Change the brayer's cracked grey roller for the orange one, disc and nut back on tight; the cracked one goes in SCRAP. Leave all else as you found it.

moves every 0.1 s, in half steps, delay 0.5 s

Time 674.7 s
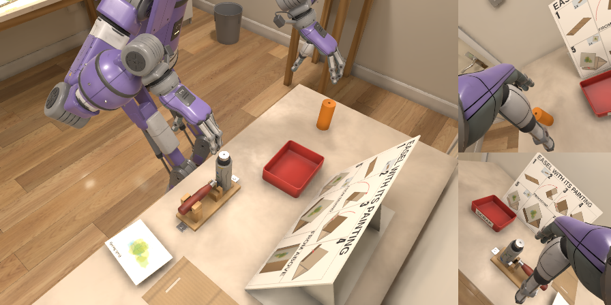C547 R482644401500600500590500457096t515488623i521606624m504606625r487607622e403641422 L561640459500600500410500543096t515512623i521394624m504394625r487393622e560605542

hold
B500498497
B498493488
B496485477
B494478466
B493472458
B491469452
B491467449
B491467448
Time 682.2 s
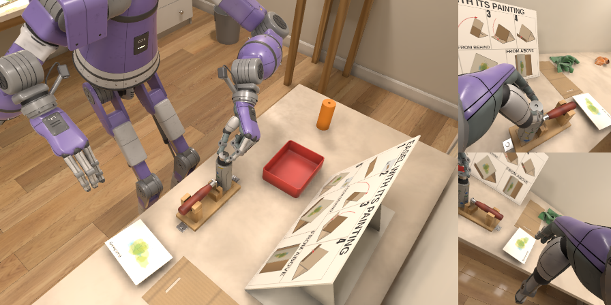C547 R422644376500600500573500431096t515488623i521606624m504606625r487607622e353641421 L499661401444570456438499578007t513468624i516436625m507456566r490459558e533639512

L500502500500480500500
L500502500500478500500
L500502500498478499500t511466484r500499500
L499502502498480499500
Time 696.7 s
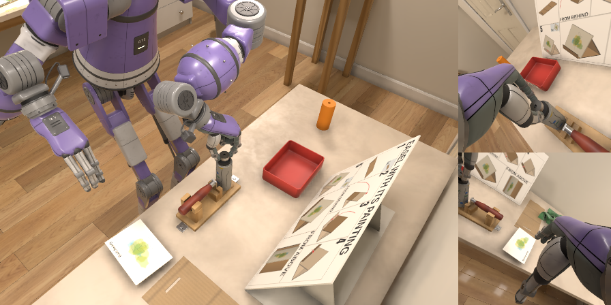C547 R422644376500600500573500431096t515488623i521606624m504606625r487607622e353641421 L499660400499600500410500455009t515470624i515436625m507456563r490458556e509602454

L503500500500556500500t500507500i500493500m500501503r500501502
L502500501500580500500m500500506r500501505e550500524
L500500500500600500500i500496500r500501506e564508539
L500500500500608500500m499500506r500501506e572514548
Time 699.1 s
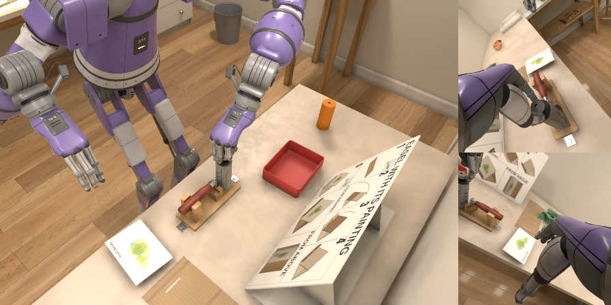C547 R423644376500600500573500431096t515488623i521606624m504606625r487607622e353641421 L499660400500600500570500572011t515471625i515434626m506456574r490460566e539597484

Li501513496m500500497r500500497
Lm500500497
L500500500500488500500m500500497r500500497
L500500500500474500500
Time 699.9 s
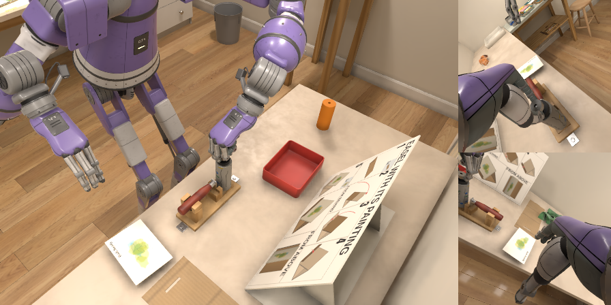C547 R422644376500600500573500431096t515488623i521606624m504606625r487607622e353641421 L499660400500600500577500564009t516469624i515436625m506456569r490460561e539599483

L499500502500432500500e505526510
L500500500499428502500
L501500498500418500500t503487496r500498499
L500500497498406499500
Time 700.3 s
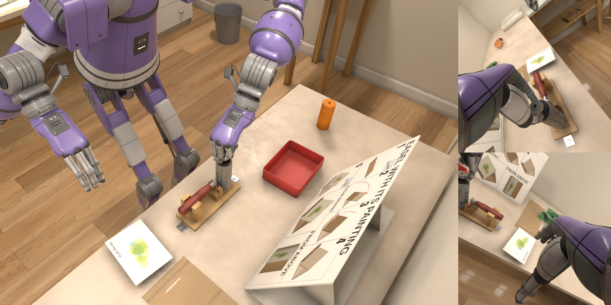C547 R422644376500600500573500431096t515488623i521606624m504606625r487607622e353641421 L499660400501600501555499584009t514469624i515436625m506456566r490459558e540591484

L500500497498400499500
L501500498498396499500
L501500498500396500500e446520431
L498500499500394500500e437508426
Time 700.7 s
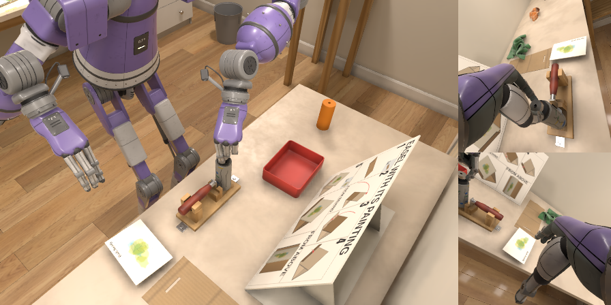C547 R423644376500600500573500431096t515488623i521606624m504606625r487607622e353641421 L499660400500600501509499600009t514469624i515435625m506455563r490458556e541593485

L498500499501394498500
L500500500501396498500e430518438
L500500500501398498500
L500500500501396498500e430516453
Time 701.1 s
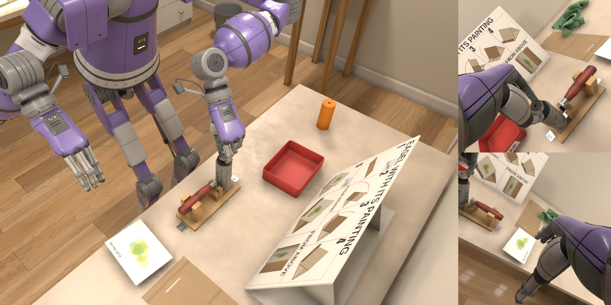C547 R422644376500600500573500431096t515488623i521606624m504606625r487607622e353641421 L499660400500600500443500582009t515469624i515435625m506455563r490456555e535598476

L499500502502398501500e431492452
L499500502500400500500t502489497i501511497e436470458
L500500500500416500500t501495499i501505499e445472466
L500500500500442500500t500501500i500499500e462484480
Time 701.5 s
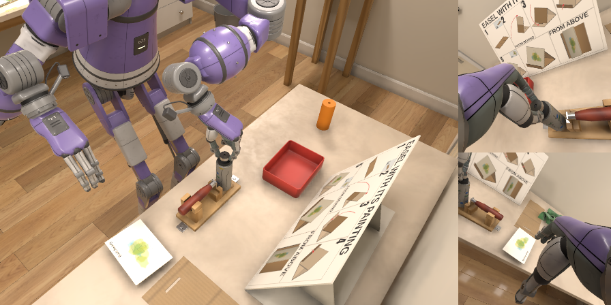C547 R422644376500600500573500431096t515488623i521606624m504606625r487607622e353641421 L499660400500600499402500520009t515469624i515435625m506455563r490456555e522602463

Li500499500
L500500500500498500500t501501500i500498500
L500500500500524500500t501502500i500498500
L501500498500544500500t500504500i500496500e530498515
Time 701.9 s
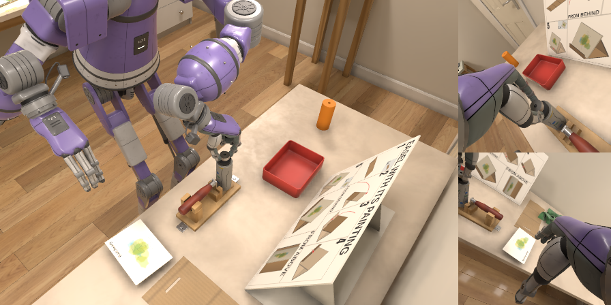C547 R422644376500600500573500431096t515488623i521606624m504606625r487607622e353641421 L499660400500600500419500441009t515469624i515435625m506455563r490456555e505600452

L503500500500570500500t500507500i500494500m500501505r500502504
L500500500500592500500t500506500m500501506r500501505e561502533
L500500500500604500500m500500507r500501506e570512547
L499502502500606500500m500500506r500501506e571512550
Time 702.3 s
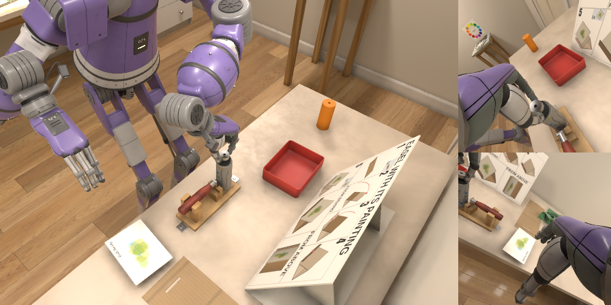C547 R423644376500600500573500431096t515488623i521606624m504606625r487607622e353641421 L499660400500600500430500428012t514471624i515434626m506455563r490456555e502599451

L500498500500606500500m500500505r500501505
L499500502502608501500r500502504
L500498500502608501500m500500502r500501502
L499502502500606500500
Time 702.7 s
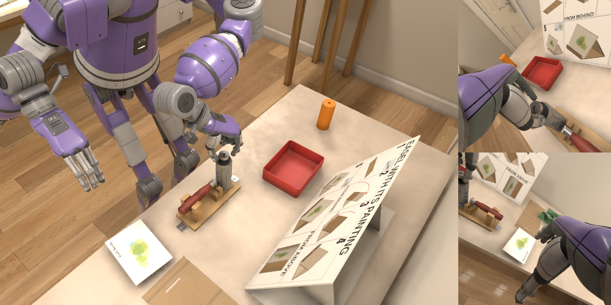C547 R422644376500600500573500431096t515488623i521606624m504606625r487607622e353641421 L499660400500600500405500469020t515477624i515428626m506456567r490458558e511598455

L500500500499608502500
L502500501500606503500e547484569
L502500501502600501500
L501500498500592503500
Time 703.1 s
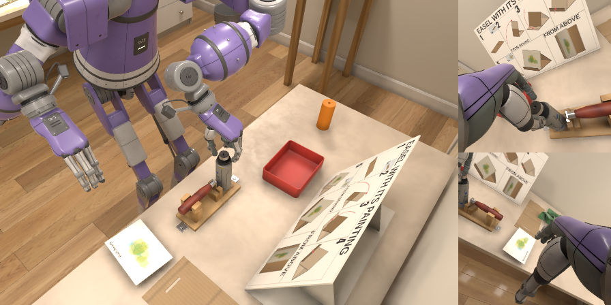C547 R422644376500600500573500431096t515488623i521606624m504606625r487607622e353641421 L499660400500600500411500546022t515479624i515427626m506456573r490459565e526597466

L500502500500586503500t500496500i499504500e512470520
L503500497500576503500t500495500i499505500
L504498495502566501500t500495500i500506500
L501498496500564500500t500496500i500506500
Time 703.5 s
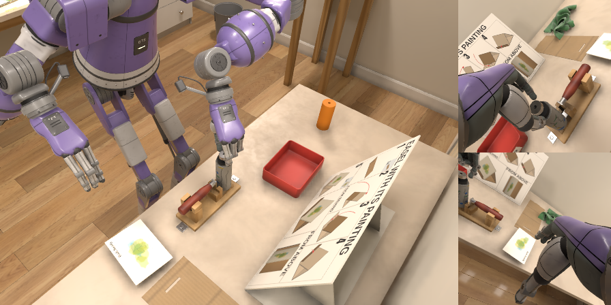C547 R423644376500600500573500431096t515488623i521606624m504606625r487607622e353641421 L499660400501600501469500595022t515479624i515427626m506456574r490460566e538595481

L501500498499564502500t500496500i500506500
L500500500499558502500t500496500i500506500
L499500502500540500500t500496500i500502500
L499500502500524500500t500499500i501504499
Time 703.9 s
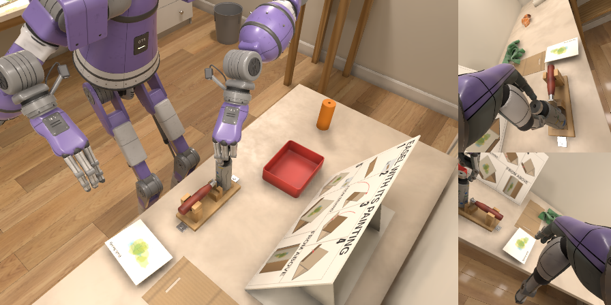C547 R422644376500600500573500431096t515488623i521606624m504606625r487607622e353641421 L499660400501600501531499595018t515476624i515429626m506456574r490460566e541589485

L500500500500512500500t500494498i501508497m500500499r500500499
Lt500490497i502513496m500500497r500500497
Lt500487496i502515496
L500500500i502514496m500500497r500500497
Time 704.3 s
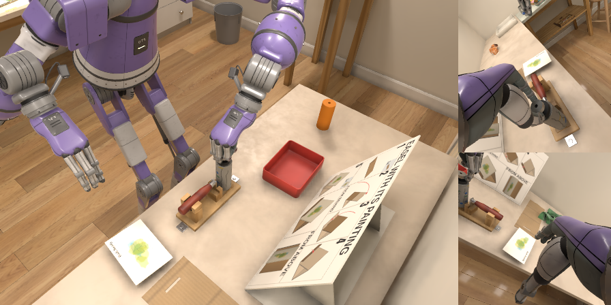C547 R423644376500600500573500431096t515488623i521606624m504606625r487607622e353641421 L499660400500600500572500569011t515472625i515435626m506456574r490460566e539598483

L500500500500498500500m500500497r500500497
L500500500500484500500m500500497
L500500500500468500500i502513496m500500497r500500497
L500500500500452500500e508450509
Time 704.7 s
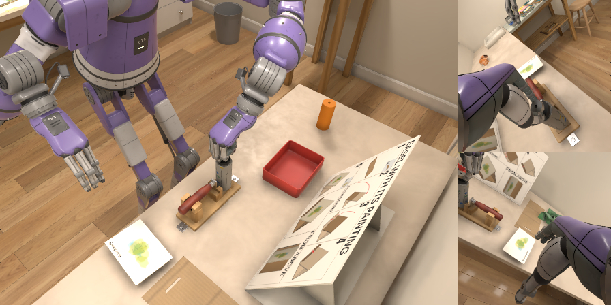C547 R422644376500600500573500431096t515488623i521606624m504606625r487607622e353641421 L499660400500600500577500564010t516471624i515437625m506456573r490460565e539599483

L502500501500440500500t503487496m500500497r500499497
L500500503500438500500e500448503
L497500503502436501500e503492505
L499500502500430500500t502487497m500500497r500499499e505536507
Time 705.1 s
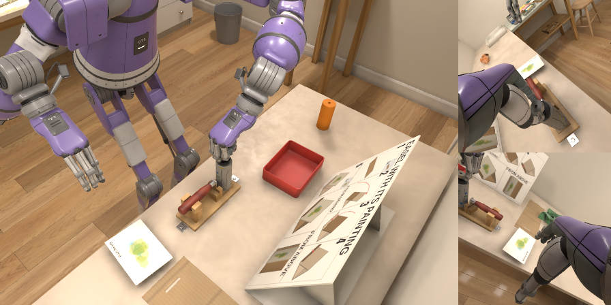C547 R422644376500600500573500431096t515488623i521606624m504606625r487607622e353641421 L499660400500600500574500567010t515471624i515437626m507456569r490460561e539598483

L501500498500426500500
L503500497500416500500
L501500498498404499500m500499499r499499499
L498500499498398499500
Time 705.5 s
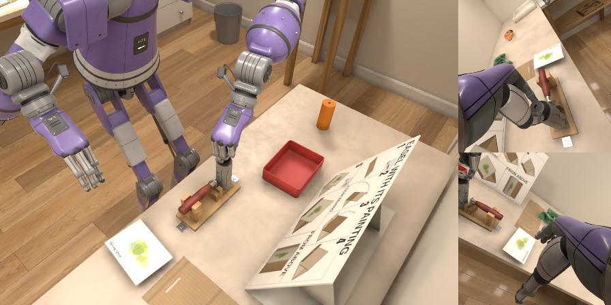C547 R422644376500600500573500431096t515488623i521606624m504606625r487607622e353641421 L499660400501600500543500590009t515471624i515437626m507456566r490459558e540588485

L498500499500396500500e454522434
L501500498500396500500
L500500500501394498500e436508427
L498500499501396498500
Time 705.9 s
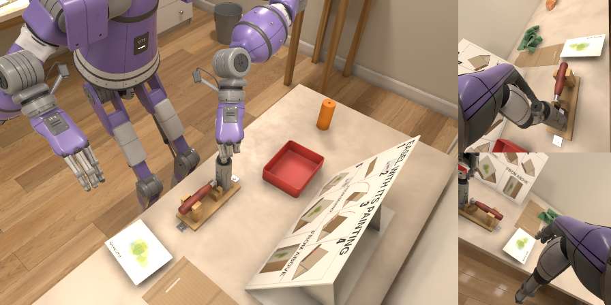C547 R423644376500600500573500431096t515488623i521606624m504606625r487607622e353641421 L499660400500600501490499599010t515471624i515437626m507456563r490458557e540594484

L498500499501396498500e428518439
L497500500500398500500t504487496
L499500502500396500500e429512450
L499502502503396500500e430486453
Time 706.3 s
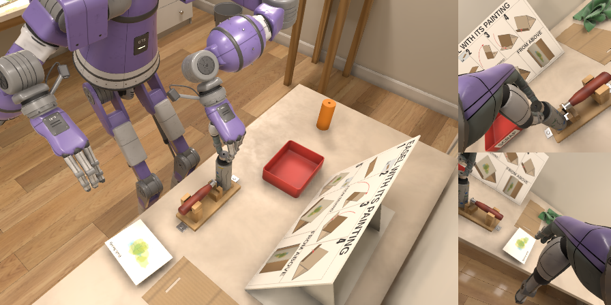C547 R422644376500600500573500431096t515488623i521606624m504606625r487607622e353641421 L499660400499600500420500559010t514471624i515437626m507455563r489457556e528600469

L497500500503400500500t502490497i501510497e431470457
L498498499500422500500t500496499i500504499e448474469
L500500500500448500500t499500500i500499500
L500500500500478500500t500501500i500499500e485494493
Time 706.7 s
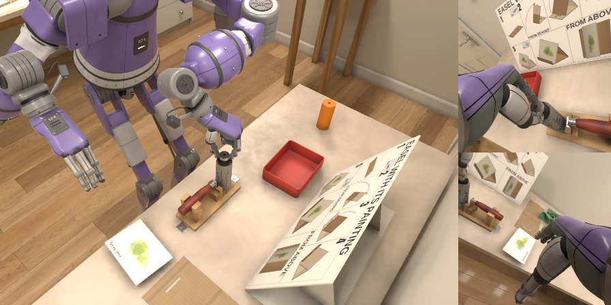C547 R423644376500600500573500431096t515488623i521606624m504606625r487607622e353641421 L499660400500600499401500488010t515471624i515437626m507455563r489457556e514604457

L500500500500504500500t500502500i500498500
L500500500500530500500t501502500i500498500
L500500500500548500500t500505500i500494500m500500501r500500501e531500516
L500500500502574501500t500506500i500493500m500501505r500501505e549504529
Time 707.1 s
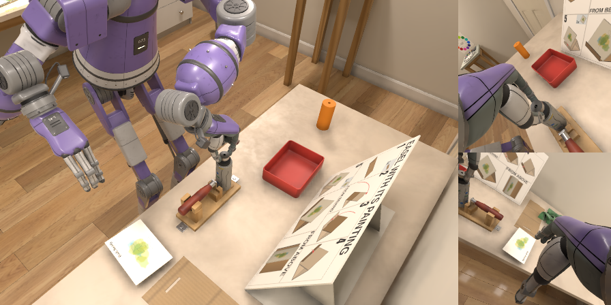C547 R422644376500600500573500431096t515488623i521606624m504606625r487607622e353641421 L499660400500600500424501435010t515471624i515437626m507455563r489457556e504599451

L500502500500594503500m500501506r501503506e563502538
L500502500500604500500m499500506r501502507e572508548
L500500500500606500500m499500506r500501505
L499500502500608500500m500501505r500500504
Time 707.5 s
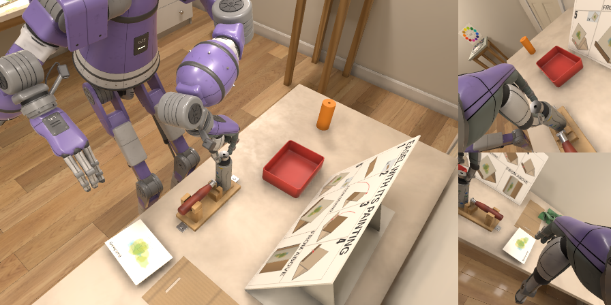C547 R422644376500600500573500431096t515488623i521606624m504606625r487607622e353641421 L499660400501600500422501438015t515474624i515434626m507455563r489457556e506598452

L499498502500608500500m500501504e572490564
L499500502502606501500m500500502
L502500501502608501500
L502500501500606503500e554480569
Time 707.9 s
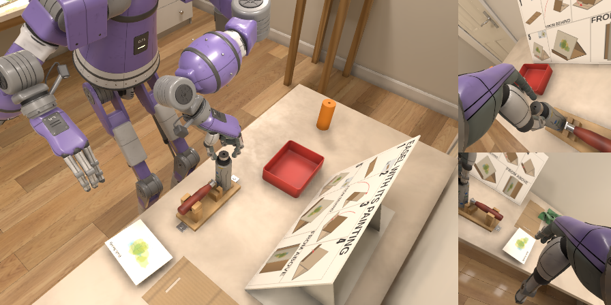C547 R422644376500600500573500431096t515488623i521606624m504606625r487607622e353641421 L499660400500600500400500491022t515479624i515427626m507456568r490460562e516599458

L500500500500606503500
L500500500500598503500e531478550
L503500500500592503500
L500500500500584503500t500496500i500506499e507468514
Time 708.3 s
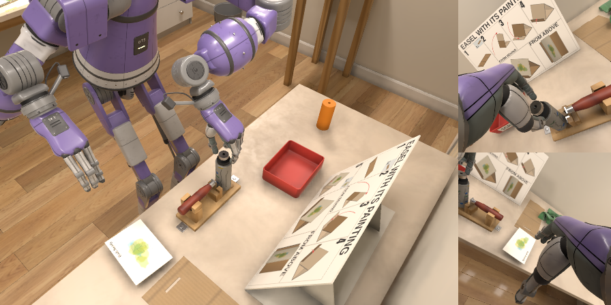C547 R422644376500600500573500431096t515488623i521606624m504606625r487607622e353641421 L499660400501600501424500565023t515479624i515427626m506457574r490460566e530597470

L501500498499576502500
L504498495499568502500t500496500i500506500
L503500497500564500500t500496500i500504500
L501500498500562500500i500504500
